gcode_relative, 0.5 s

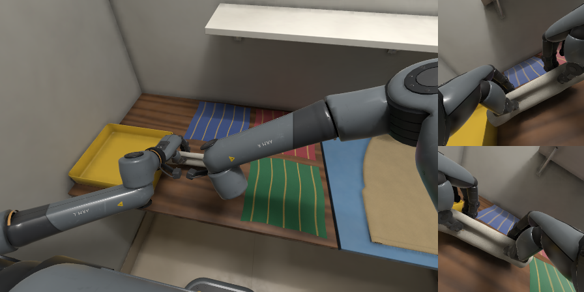R 510 95 89, 31 20 -93, 95 2 32, 9, tips 17 31 123, 24 55 125, 6 57 124, -13 42 61. L 503 212 87, 33 -20 -92, -94 -5 -33, 12, tips 17 -30 123, 24 -58 125, 6 -59 124, -13 -41 61. Base. Head 11 50. Camera 125 15 628, 62 13 -77, 20 -98 0

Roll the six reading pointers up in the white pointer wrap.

T1 G91 G1 X0.3 Y0.2 Z5.2 A0.1 B-2.9 C0.0 S0.6
T2 G91 G1 X0.5 Y0.3 Z5.2 A-0.2 B-2.5 C-0.1 S0.0
T2 M100 (thumb) 0.8 -1.6 -0.4
T2 M100 (index) -0.1 1.7 -1.0
T2 M100 (middle) 0.0 1.8 -0.6
